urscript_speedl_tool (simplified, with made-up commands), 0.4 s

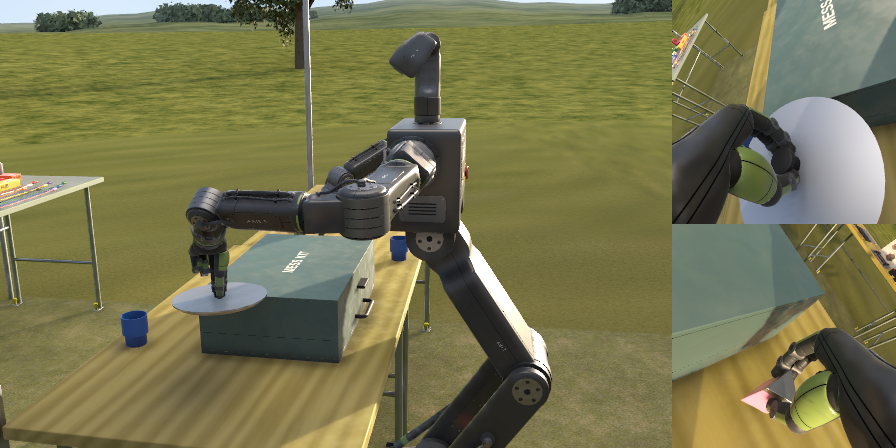R -87 571 2023, 0 100 0, -95 0 -32, 22, tips 15 27 124, 25 64 126, 6 65 125, -11 43 56, -22 42 51. L -249 469 1334, 0 100 1, 21 1 -98, 16, tips 15 -32 124, 23 -63 125, 7 -64 124, -10 -43 56, -22 -42 51. Base. Camera 668, 0 24 97, 100 2 0

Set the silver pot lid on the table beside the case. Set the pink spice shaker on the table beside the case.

right: speedl(in_tool([0.000, -0.003, 0.056, 0.00, 0.00, 0.00]), a=5)
right: rq_move(235)
right: set_thumb([0.000, 0.000, 0.000])
right: set_index([0.000, 0.000, 0.000])
right: set_middle([0.000, 0.000, 0.000])
right: set_ring([0.000, 0.000, 0.000])
right: set_little([0.000, 0.000, 0.000])
left: speedl(in_tool([0.034, 0.127, 0.179, -0.01, -0.01, 0.28]), a=5)
left: rq_move(251)
left: set_thumb([0.000, 0.000, 0.000])
left: set_index([0.000, 0.000, 0.000])
left: set_middle([0.000, 0.000, 0.000])
left: set_ring([0.000, 0.000, 0.000])
left: set_little([0.000, 0.000, 0.000])
set_base([0.000, 0.000, 0.000])
